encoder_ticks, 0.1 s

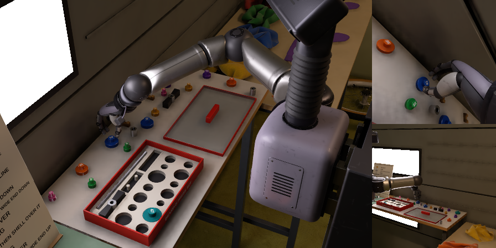R joints 97 39 71 94 59 59 -109, 591 -93 53, 0 0 -100, 100 -4 0, 26, tips 13 20 104, 20 59 105, 5 59 106, -9 34 55. Torso joints 807. Base. Camera -88 762 914, 36 -70 -61, -89 -46 0
3156,2490,2860,3123,2719,2718,805,26,13,20,104,20,59,105,5,59,106,-9,34,55,807,0,0,2048

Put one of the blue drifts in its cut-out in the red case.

3150,2481,2852,3098,2715,2713,819,27,12,20,104,20,59,105,5,59,106,-9,34,55,806,0,0,2048
